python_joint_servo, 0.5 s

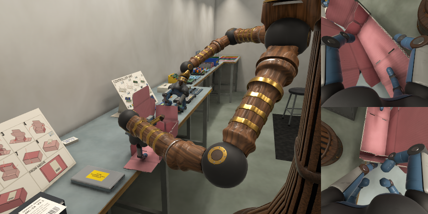R joints 52 91 -115 113 100 -32 73, 626 -87 926, 11 60 -79, 92 -36 -14, 14, tips 0 1 178, 34 0 132, 0 34 132, -34 0 132. L joints 78 52 -96 105 93 -65 23, 617 203 873, 15 -75 -64, -99 -11 -10, 149, tips 0 85 179, 84 0 179, 0 -84 179, -75 0 178. Torso joints 353. Base. Camera 98 1080 1362, 44 -85 -31, -89 -45 -4
right.servo_j([0.914, 1.583, -2.003, 1.975, 1.743, -0.562, 1.278])
right.gripper.move(0.014)
right.move_thumb(0.000, 0.001, 0.178)
right.move_index(0.034, 0.000, 0.132)
right.move_middle(0.000, 0.034, 0.132)
right.move_ring(-0.034, 0.000, 0.132)
left.servo_j([1.369, 0.899, -1.676, 1.830, 1.621, -1.139, 0.396])
left.gripper.move(0.149)
left.move_thumb(0.000, 0.085, 0.179)
left.move_index(0.084, 0.000, 0.179)
left.move_middle(0.000, -0.084, 0.179)
left.move_ring(-0.075, 0.000, 0.178)
torso.move(0.353)
base.move(0.000, 0.000, 0.000)

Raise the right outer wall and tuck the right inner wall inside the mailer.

right.servo_j([0.763, 1.622, -1.969, 1.865, 1.910, -0.709, 1.492])
right.gripper.move(0.015)
right.move_thumb(0.000, 0.000, 0.179)
right.move_index(0.035, 0.000, 0.132)
right.move_middle(0.000, 0.035, 0.132)
right.move_ring(-0.035, 0.000, 0.133)
left.servo_j([1.372, 0.878, -1.683, 1.802, 1.633, -1.139, 0.354])
left.gripper.move(0.133)
left.move_thumb(0.000, 0.082, 0.179)
left.move_middle(0.002, -0.081, 0.179)
left.move_ring(-0.130, 0.003, 0.164)
